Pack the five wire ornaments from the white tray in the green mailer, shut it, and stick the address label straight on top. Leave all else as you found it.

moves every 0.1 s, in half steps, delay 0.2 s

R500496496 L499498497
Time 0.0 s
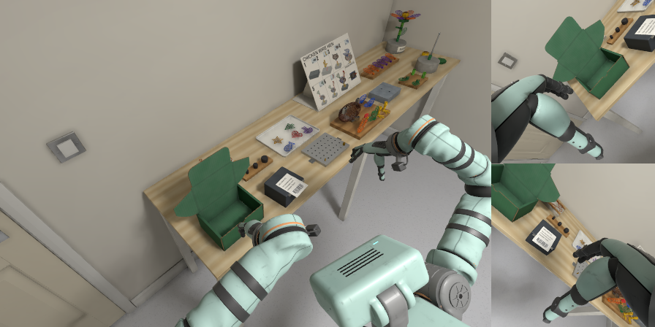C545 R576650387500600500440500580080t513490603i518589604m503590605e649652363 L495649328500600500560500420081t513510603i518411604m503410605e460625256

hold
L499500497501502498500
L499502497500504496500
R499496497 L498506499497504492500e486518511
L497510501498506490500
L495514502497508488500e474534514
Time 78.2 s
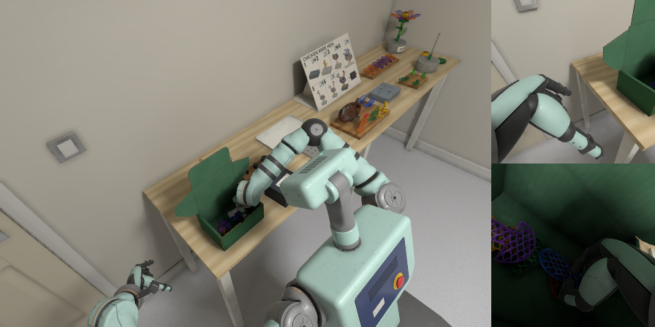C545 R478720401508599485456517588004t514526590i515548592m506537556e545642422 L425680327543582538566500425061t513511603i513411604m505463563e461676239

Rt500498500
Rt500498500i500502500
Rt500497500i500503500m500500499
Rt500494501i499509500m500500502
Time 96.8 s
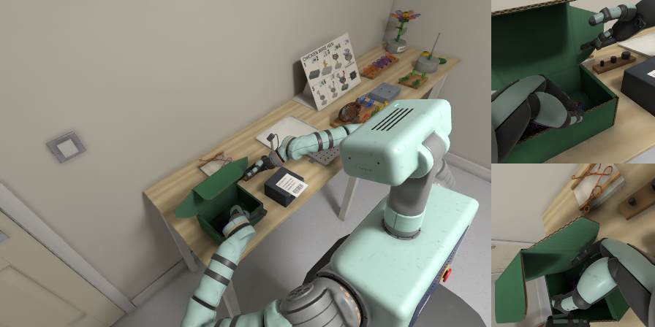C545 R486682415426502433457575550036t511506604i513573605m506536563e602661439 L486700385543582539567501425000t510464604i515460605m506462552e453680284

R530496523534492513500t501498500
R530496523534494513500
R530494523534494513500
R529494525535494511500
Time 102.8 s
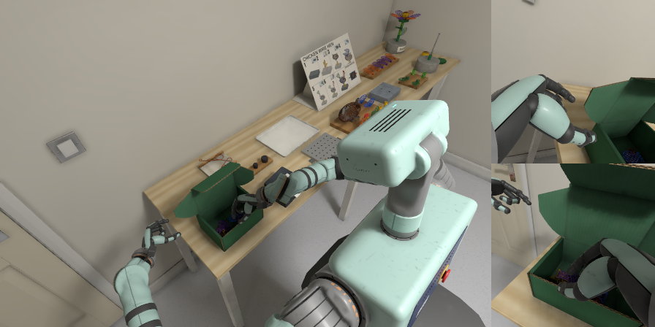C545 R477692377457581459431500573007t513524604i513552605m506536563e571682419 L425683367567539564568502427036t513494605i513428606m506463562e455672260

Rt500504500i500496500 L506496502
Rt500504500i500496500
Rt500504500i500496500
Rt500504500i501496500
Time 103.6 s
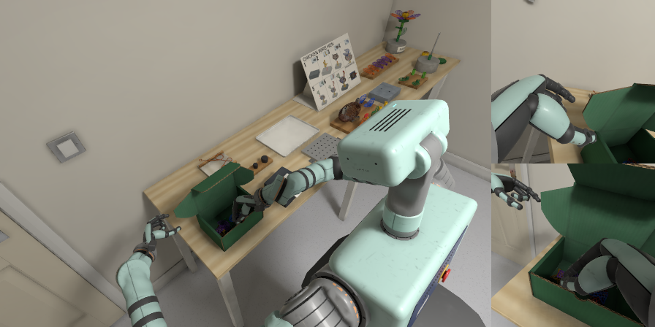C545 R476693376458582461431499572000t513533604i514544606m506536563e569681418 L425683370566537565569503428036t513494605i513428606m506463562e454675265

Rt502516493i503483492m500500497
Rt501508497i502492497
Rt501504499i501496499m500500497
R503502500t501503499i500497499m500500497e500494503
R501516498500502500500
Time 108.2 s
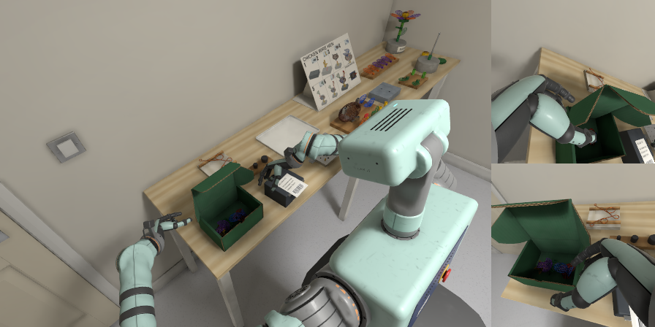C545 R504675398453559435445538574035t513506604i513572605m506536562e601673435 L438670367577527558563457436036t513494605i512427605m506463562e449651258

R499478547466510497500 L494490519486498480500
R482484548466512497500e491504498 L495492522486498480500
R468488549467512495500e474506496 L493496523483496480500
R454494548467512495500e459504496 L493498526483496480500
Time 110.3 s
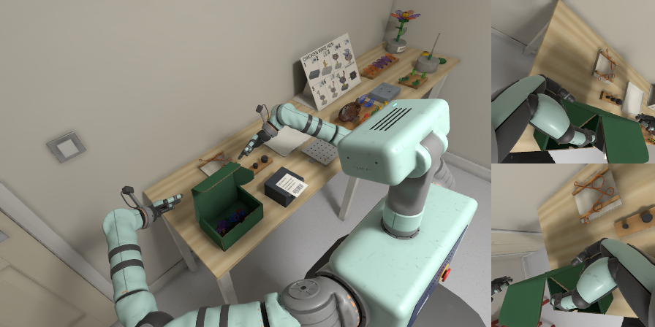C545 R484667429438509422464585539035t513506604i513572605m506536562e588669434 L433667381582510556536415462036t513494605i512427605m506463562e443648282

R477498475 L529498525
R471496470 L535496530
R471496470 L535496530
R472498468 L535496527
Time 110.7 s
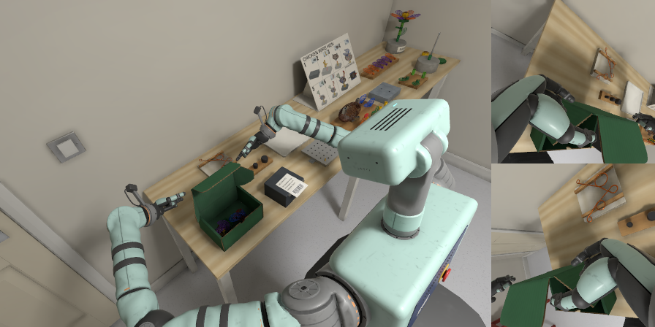C545 R482667426438509422464585539035t513506604i513572605m506536562e586669433 L436667384582510556536415462036t513494605i512427605m506463562e443649283

R474498469503500503500 L534498524503500503500
R488504474512502510500 L529504512512500510500
R504508480521502518500 L521510497521500518500
R513510485525500524500 L516510487525500524500
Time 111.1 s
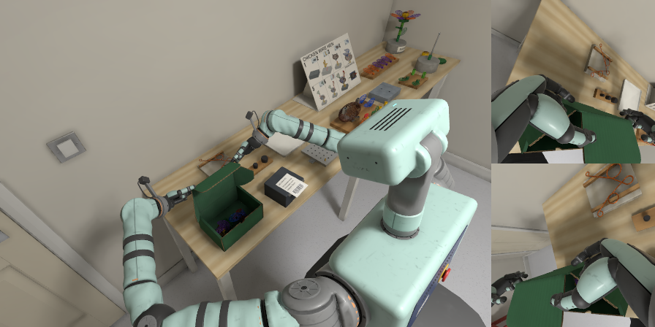C545 R474667419438509422463584539035t513506604i513572605m506536562e580669431 L443667390582510556537416461036t513494605i512427605m506463562e443650286

R515512486526500525500e521548481 L515512486526500525500
R515516486526500525500 L513516488528500526500
R512518489526500525500 L512518489526498525500t498499499
R509514487525508516500 L515514495518490526500t498498499
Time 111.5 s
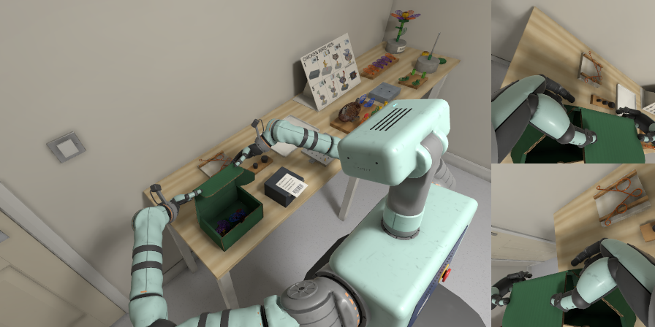C545 R476670416436513425451569554036t513506604i513572605m506536562e584677429 L446670389580513558549431447037t514495605i512427605m506463562e444654279

R506510481525518508500 L518510497509480523500
R503506479524524502500 L523506498503474524500
R501504477523528501500t499501500m499500501 L525506498502474523500t498497500
R505506478523522507500 L525508495509482523500
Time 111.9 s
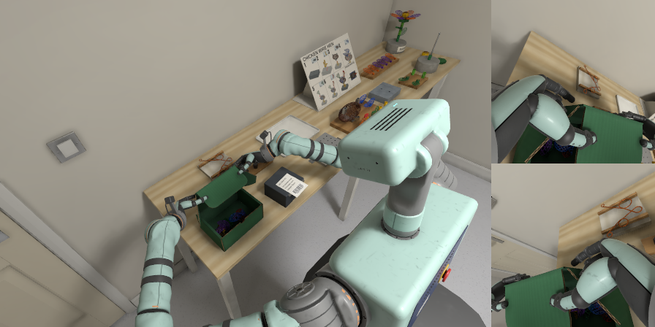C545 R477674413429520432448550569036t513506604i513572605m506536562e588685425 L448674387572519566565450443038t513496604i512427605m506463562e446656272

R511510478527510515500 L525512490516490527500t498496501m499500501
R514514478528504519500m500500502 L525514487521496528500
R515518479530500520500t499501501 L523518485523500528500
R515520479530498520500 L520520486522500529500
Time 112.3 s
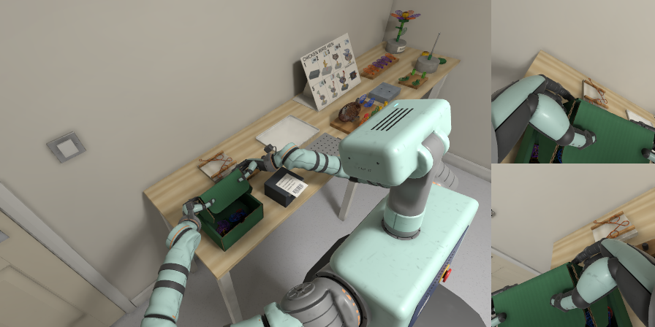C545 R478676409419527448457532584036t513506604i513572605m505536561e589691420 L453676386558527577580467450037t513495604i512427605m505463561e447654267

R517522480531498519500 L517522486521500531500m500500502
R514524483533500517500 L516524487521498531500
R511526484534502516500 L515526489518498531500
R511526484534502513500 L515526489515498534500
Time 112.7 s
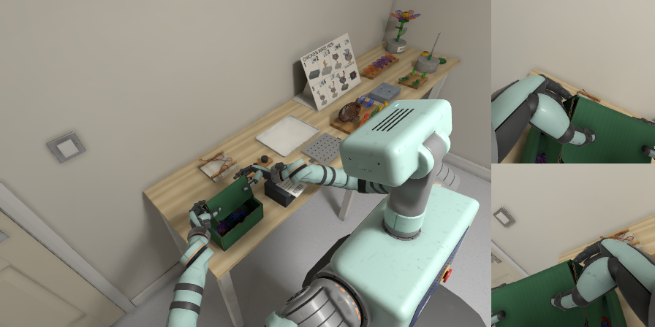C545 R481680405415526454454505588036t513506605i513572605m505536562e596699414 L457680382553526581584494446036t513494605i512427605m505463562e453669261

R510524485534502513500t499501499e521522476 L513524490515496534500m501501501
R510524485535504509500e518520473 L513526490513494534500t497499499
R511526484534504506500t498501499 L516526490508492533500
R513524482530504502500 L518524489502494528500
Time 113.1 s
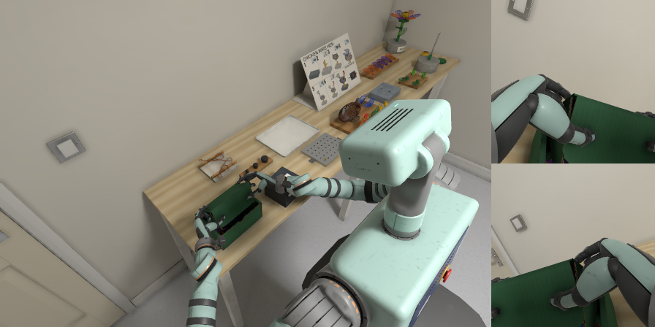C545 R484686402412528462456477587036t514506605i513572605m505537563e602705407 L459686379545528585583523448036t513493605i512427605m505463563e463685257

R513522482522502495500 L516522487496498523500
R510516488510494485500t498501500m501500501 L511518491485506511500m500500499
R508512494498488475500 L505512494474512499500i500501500
R505512497490486468500 L503510497468514494500
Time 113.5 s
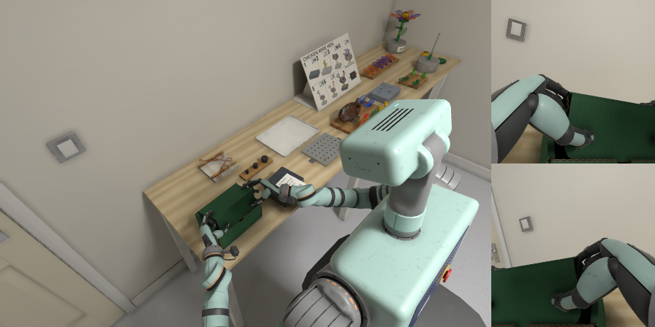C545 R487691399410534472458458581036t513506604i513572605m505537563e605709402 L462691377536534587577541452035t512493604i513427605m506464563e472693255

R504510498487486466500t501500500 L503512497465512491500t501501500i499504500
R503510500485488466500t501499500i499498500m500499500e480440567 L503512500464512487500
R500510500485488466500m499500500e475440560 L502512501465510486500t502501500i499505500
R498510499483490464500i498497500e471444549 L502512501463508484500m499500502
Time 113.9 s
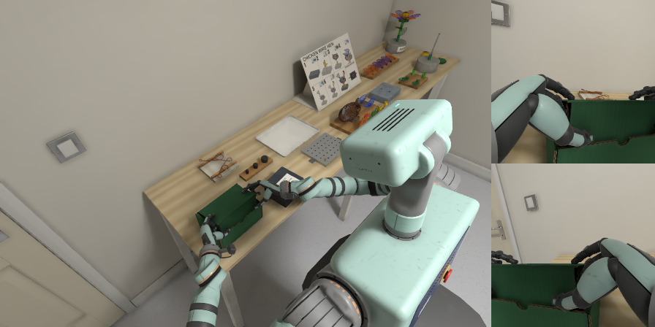C545 R488694398422550462444472578036t511507604i514574605m506537563e605700415 L463694375545550574573528437036t511493604i514425605m506464561e458674255

R497508500482492466500 L502508501463508484500i498505500
R502504501484492470500i500499500 L500504500468506485500e470400548
R506502500487494475500i501501500 L501502498475506489500
R503498500493496486500 L501500496485504493500i499503501
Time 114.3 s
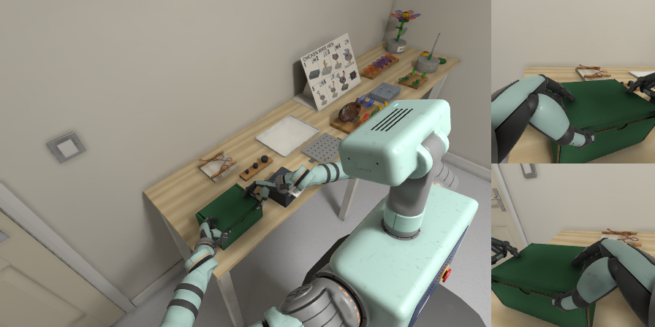C545 R488697398439561449434497575035t512506604i512572605m505536563e600688425 L464698375556561556569503428035t513494604i513428605m505464563e448652263

R503494500i500501500 L503496497i499502501
R506480502 L500482494i499501500
R509464505 L497464492
R510456506 L497458492i500498500
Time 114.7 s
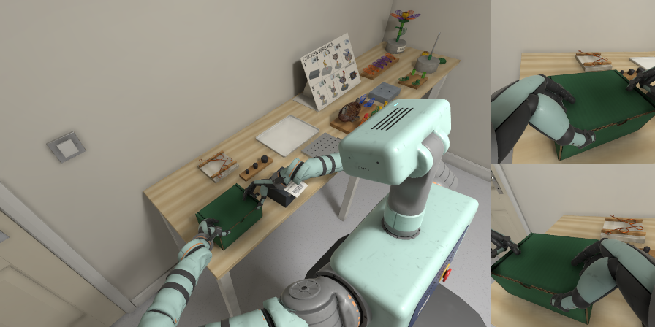C545 R489698398448564443432510573036t512506604i513573605m505536563e597683429 L463698374561563547567490427034t513494604i512430606m505464563e445641268

R510460506 L498462493i501497500
R507476504 L500476497
L503490500
hold
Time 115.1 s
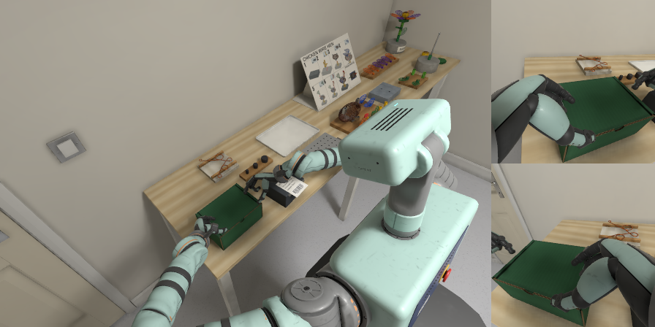C545 R491690399448564444432510573036t512506604i513573605m505536563e597678432 L462690372561564547567490427035t513494604i512429606m505464563e446633266

hold
hold
hold
hold
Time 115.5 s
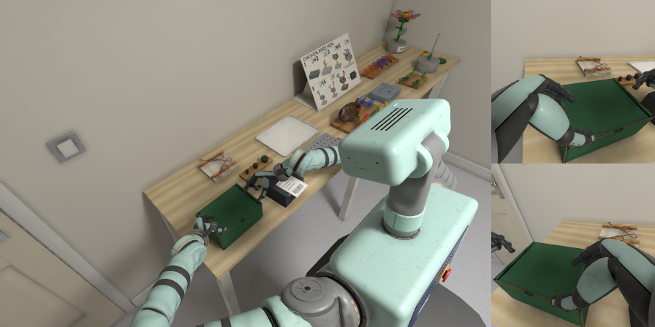C545 R491689399448564444432510573036t512506604i513573605m505536563e597677432 L461690372561564547567490427035t513494604i513427606m505464563e446632266

L506498500
hold
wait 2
B498503497
B491511487
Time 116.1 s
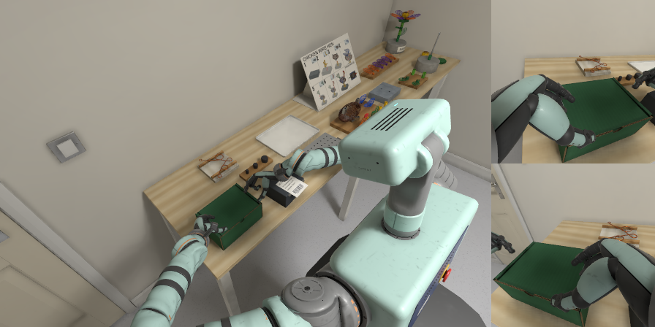C545 R491690399448564444432510573036t512506604i513573605m505536563e597678432 L462690372561564547567490427035t513494604i513427606m505464563e446633266

B481523475
R500492490500500500500 B473534464
B468541456
B467544453
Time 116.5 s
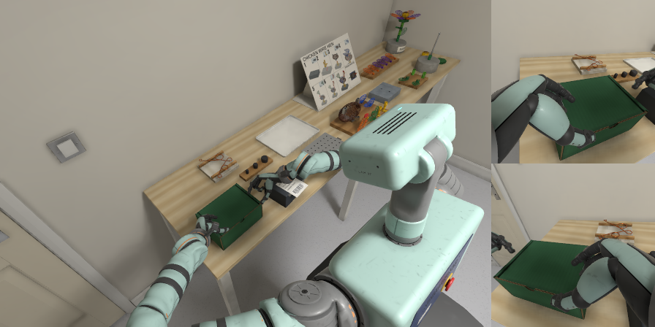C545 R495690396445564446436510576036t512506604i513573605m505536563e601678425 L464690371563564543563489423035t513494604i513427606m505464563e444633264

B467543454
B471538459
B478529468
R504500505 B486517481
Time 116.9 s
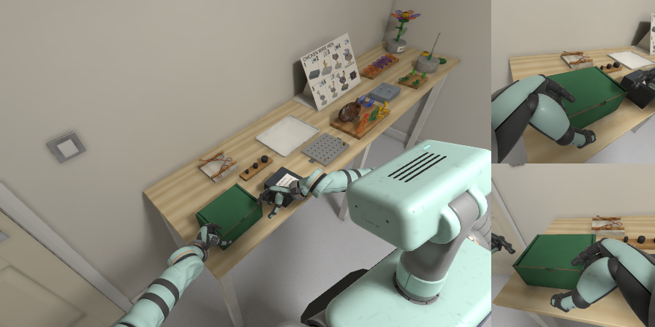C545 R501689382438564454448510585036t512506604i513573605m505536563e611677397 L467690361569563535552490415035t513494604i513427606m505464563e433633261

R506500505
hold
hold
hold
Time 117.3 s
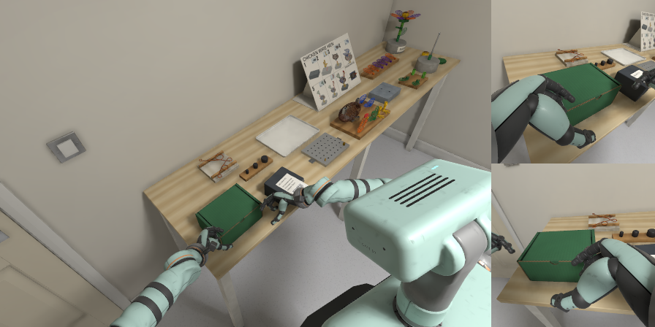C545 R503689378436564457452510587036t512506604i513573605m505536563e615677384 L468690358571563531548490413035t513494604i513427606m505464563e428633260

hold
hold
hold
hold
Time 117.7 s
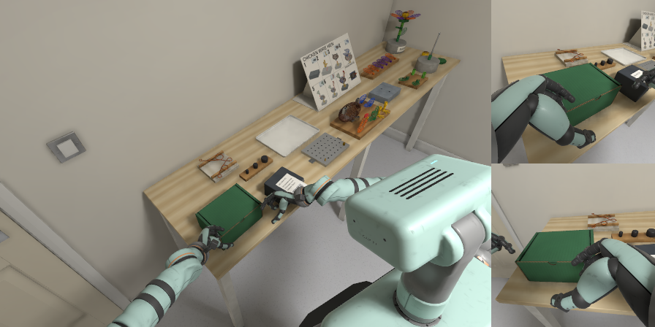C545 R503689378436564457452510587036t512506604i513573605m505536563e615677384 L468690359571564531548490413035t513494604i513427606m505464563e428633259

hold
Rt500499500i500501500m500500501
Rt500495501i501506501m500502513
Rt500489500i503511500m499512530
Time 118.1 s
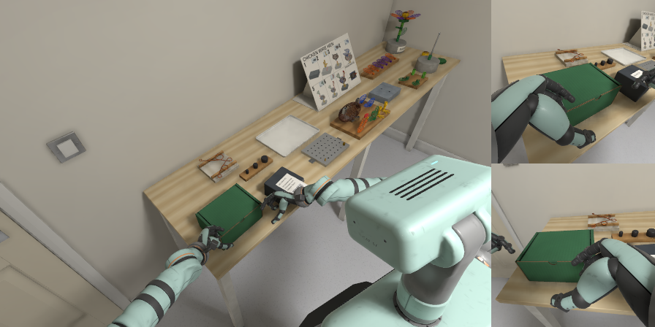C545 R503690378436564457452510587036t512506604i513573605m505536563e615677384 L469690359571564531548490413035t513494604i513427606m505464563e428633259

Rt501486499i505513499m498538539
Rt501489498i504510498m499550528
Rm500536512
Rm500520501
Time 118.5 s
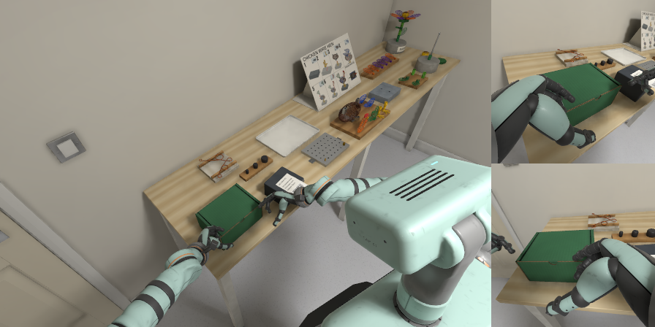C545 R503689378436564457452510587065t513494604i516586605m503558600e615677384 L468690359571564531548490413035t513494604i513427606m505464563e428633259

Rt500498500m500509500
hold
hold
R516492508512500499500t500508501i500493501m500498499 L498496504498498499500t500496501i500502500
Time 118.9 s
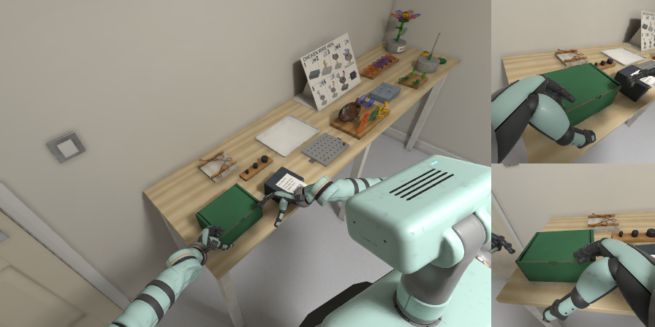C545 R503689378436564457452510587080t513489603i518589604m503588606e615677384 L469690359571564531548490413035t513494604i513427606m505464563e428633259

R531488518525502499500t500512501i500487501m500491499 L493496510496498500500t500490501i500508500
R540486522532502498500t500512501i500485501m500489500 L489496512494496499500t500487501i500511500
R542486523533502497500t500513500i500487500m500487500 L487494518492496498500t500489500i500511500
R541486525536502496500t499513500i500487500m500488500 L483492521490496497500t500490500i500512500
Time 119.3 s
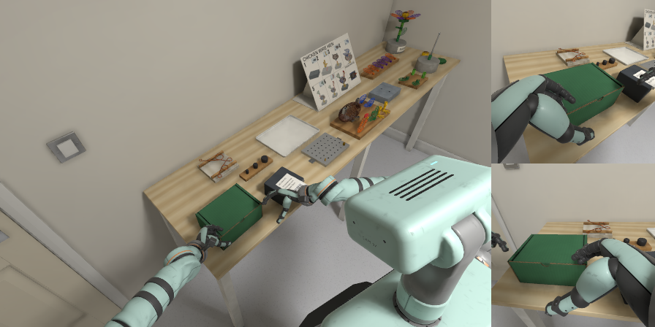C545 R507688381436569466452500588071t513498604i517579605m503584605e617677384 L467689360571564531549488414027t513488605i513432606m505464563e428632260

R543486526536500496500t499512500i500495500m500488500 L479492523489494499500t500499499i500503499
R543486526536500496500t500506500i500495500m500490500 L477494524489492499500t501494498i501508498m501499498
R541488525535502497500t500504500i500497500m500495500 L477492524490492497500t500496500i500504500m500499500
R542488523535502497500t500499500i500499500m500501500 L477492524490494497500t500497500i500503500
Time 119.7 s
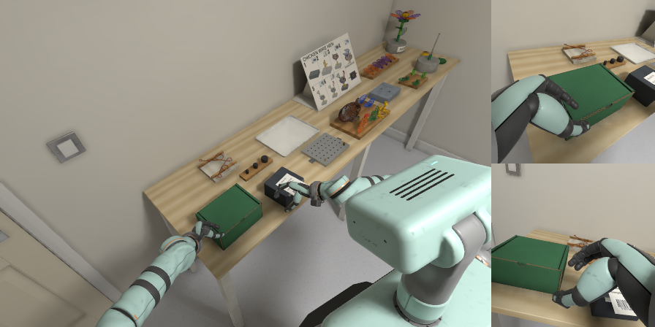C545 R517686388439578486452478585043t512512604i517567605m504569605e626674384 L463689365571565528552480417013t513479605i513443605m505464563e428631265

R544486524538502497500t500505500i500497500m500499500 L477492524489494499500t500494499i500506499m500500498
R543488526538502497500t500501500i500499500m500498500e540484491 L477492524487492498500t500499500i500501500m500500501
R543490526535502497500t500503500i500498500m500498500 L477492524487492498500t500497499i500503499m501500500
R543488526535502497500t500499500i501500500m500498500 L476492526489494499500t499502501i499498501m500500501
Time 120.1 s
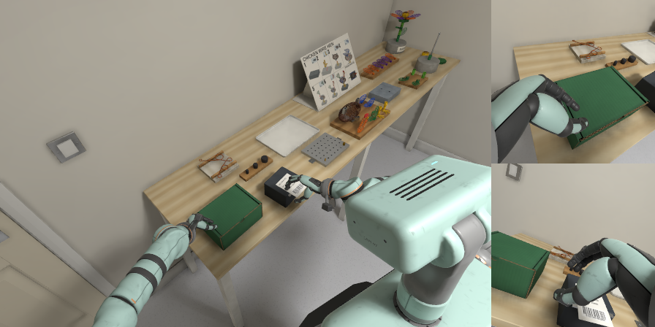C545 R526684394441580510453456576038t513515605i517564605m504566605e635672382 L457688371570566526555472422005t513473604i513449604m505463561e428631270

R541488525535502497500 L477494524489494499500t500498500i500502500
R541490525535502497500 L478494522490494497500t500493498i501507498m500500498
R540492527536502496500 L478492522490494497500t500501500i500499500m500500501
R533504532535502497500i499500500 L481492520491494500500m500500501
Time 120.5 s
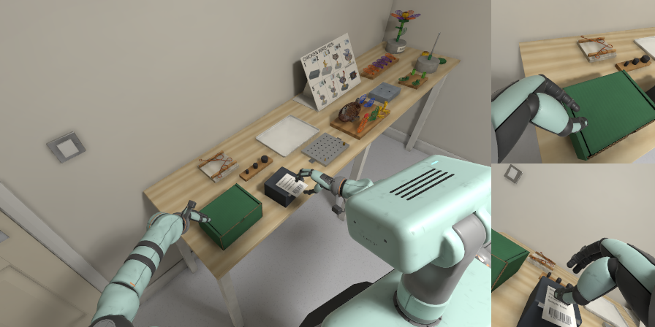C545 R535682401443576531452438563036t513515605i518563605m504564605e644669379 L451687377571567524558464427004t513473604i513449605m505463562e429632276

R522518536532502498500 L486494515494494499500
R503530530519500498500t500501500 L489496512496496500500
R487536522507500499500e482524500 L491496509496498500500
R487524512
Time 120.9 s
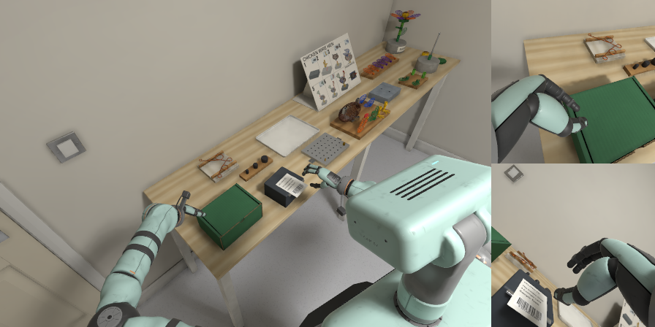C545 R541684409445568550451426547036t512514605i517564605m504564605e651670374 L447686381571567522561459432006t513474604i513448605m505463563e430632281

hold
hold
hold
hold
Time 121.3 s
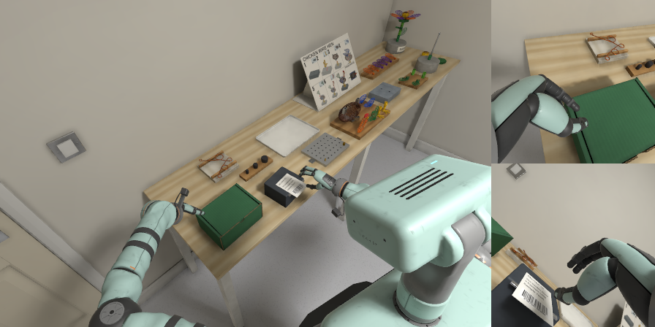C545 R539689411446567551451426545036t513515605i517564605m504564605e649674374 L446686382571568521561458433006t513474604i513448605m505463563e430632283

hold
L500496500
L498496499
hold
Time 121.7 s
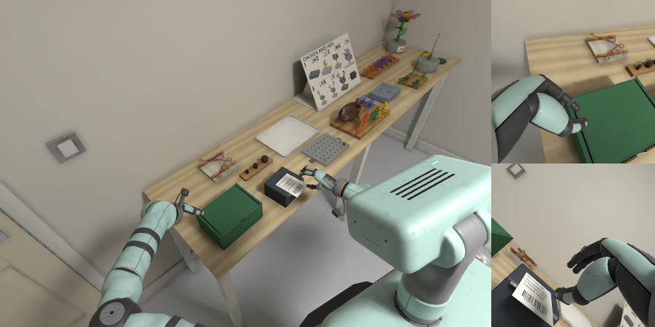C545 R539688411446567551451426546036t513515605i517564605m504564605e649674374 L446686382570568522561458433006t513474604i513448605m505463563e430632283

hold
hold
R500518500
R499540502
R499550502
